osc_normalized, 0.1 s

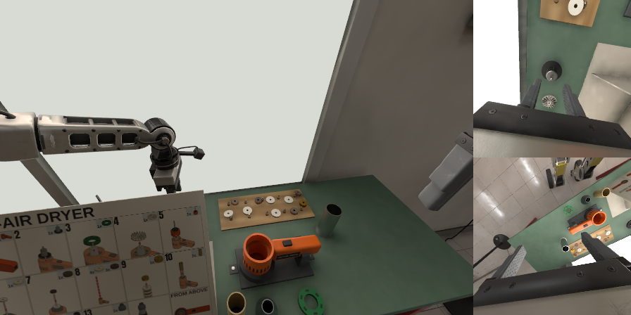R 298 -236 1199, 0 1 -100, 0 100 1, 110. L 478 255 926, 0 0 -100, -97 -24 0, 43. Base. Head 9 37. Camera 126 14 1359, 79 13 -61, 16 -99 0

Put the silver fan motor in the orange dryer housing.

[-0.028, -0.041, -0.056, 0.000, 0.000, 0.000, -1.00, 0.002, -0.001, -0.008, 0.000, 0.000, 0.000, 0.22, 0.000, 0.000, 0.000, 0.000, 0.000]
